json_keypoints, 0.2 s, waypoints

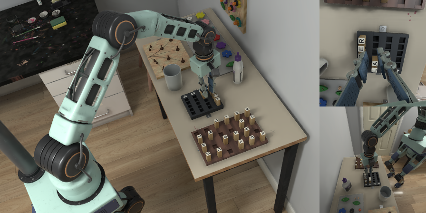R 601 135 93, 0 -1 -100, -100 -6 0, 22. Base. Camera 95 -621 1126, 23 60 -76, 83 -54 -17
{"arm": {"points": [601.2, 136.2, 213.0, 621.8, 136.4, 92.9, 579.6, 134.0, 93.1]}, "base": [0.0, 0.0, 0.000]}

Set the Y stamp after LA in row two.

{"arm": {"points": [599.6, 92.5, 213.0, 617.2, 101.3, 92.8, 580.1, 80.9, 93.3]}, "base": [-0.1, 0.0, 0.000]}
